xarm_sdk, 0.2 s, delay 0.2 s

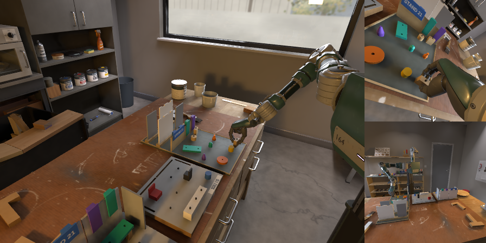R 241 -460 42, 0 0 -100, 81 -59 0, 15, tips 15 31 124, 24 62 125, 6 61 125, -10 40 66, -21 39 60. Base. Camera 536 458 656, -2 -87 -49, -100 0 2
arm.set_servo_cartesian([241.0, -460.0, 42.1, 179.9, -0.2, 53.7])
arm.set_gripper_position(134)
arm.move_thumb(15.0, 31.1, 124.3)
arm.move_index(23.7, 61.8, 125.4)
arm.move_middle(6.0, 60.6, 125.4)
arm.move_ring(-9.7, 40.1, 66.4)
arm.move_little(-21.4, 38.9, 59.9)
base.move(0.0, 0.0, 0.0)

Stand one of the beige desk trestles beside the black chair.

arm.set_servo_cartesian([241.0, -460.1, 42.0, 179.9, -0.2, 53.8])
arm.set_gripper_position(0)
arm.move_thumb(16.1, 45.2, 120.0)
arm.move_index(22.7, 55.8, 123.2)
arm.move_middle(6.1, 53.6, 122.1)
arm.move_ring(-9.6, 40.1, 61.6)
arm.move_little(-20.1, 39.5, 55.1)
base.move(0.0, -0.1, 0.0)
